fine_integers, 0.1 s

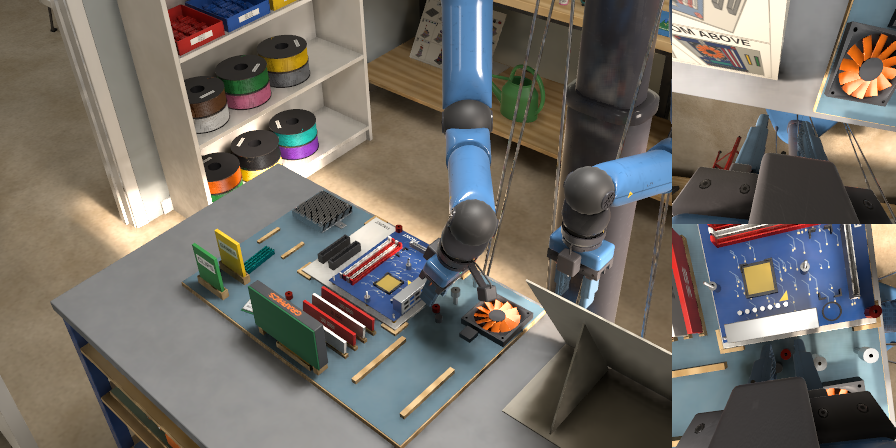R 423 -10 58, 0 -38 -93, -100 0 0, 25. L 290 193 85, 0 0 -100, 1 -100 0, 38. Base. Camera 1231 686 1088, -51 -59 -63, -71 70 -9
42338,-1031,5808,20122,-20080,3902,2516,28982,19311,8479,31371,223,-50,3770,0,0,0

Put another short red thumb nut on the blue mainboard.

42411,-944,5372,20126,-20096,3901,2516,29033,19323,8455,31367,224,-57,3770,10,-2,-2
